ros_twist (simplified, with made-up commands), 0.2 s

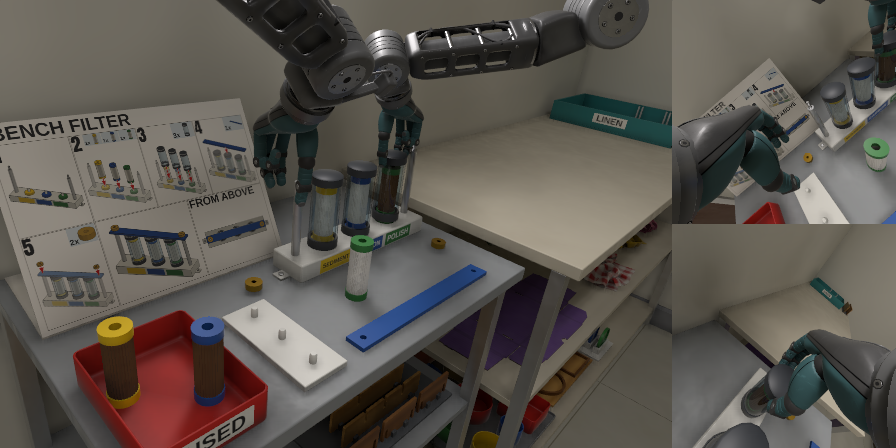R 262 -152 175, 1 -1 -100, 17 -98 1, 53, tips 16 12 125, 24 79 126, 6 81 126, -10 40 66. L 175 194 217, 0 -1 -100, -98 17 0, 54, tips 15 -12 125, 24 -81 126, 7 -82 125, -10 -41 66. Base. Camera -324 630 487, 61 -66 -44, -70 -71 9

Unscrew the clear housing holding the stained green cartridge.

right_twist: {linear: {x: 0.002, y: 0.001, z: -0.001}, angular: {x: 0.01, y: 0.00, z: 1.92}}
right_gripper: {position: 0.034}
right_thumb: {thumb_x: 0.011, thumb_y: 0.164, thumb_z: -0.062}
right_index: {index_x: -0.008, index_y: -0.077, index_z: -0.022}
right_middle: {middle_x: -0.004, middle_y: -0.079, middle_z: -0.025}
right_ring: {ring_x: 0.000, ring_y: 0.000, ring_z: -0.016}
left_twist: {linear: {x: 0.000, y: 0.000, z: 0.000}, angular: {x: 0.00, y: 0.00, z: 0.00}}
left_gripper: {position: 0.054}
left_thumb: {thumb_x: 0.000, thumb_y: 0.000, thumb_z: 0.000}
left_index: {index_x: 0.000, index_y: 0.000, index_z: 0.000}
left_middle: {middle_x: 0.000, middle_y: 0.000, middle_z: 0.000}
left_ring: {ring_x: 0.000, ring_y: 0.000, ring_z: 0.000}
cmd_vel: {linear: {x: 0.000, y: 0.000}, angular: {z: 0.00}}
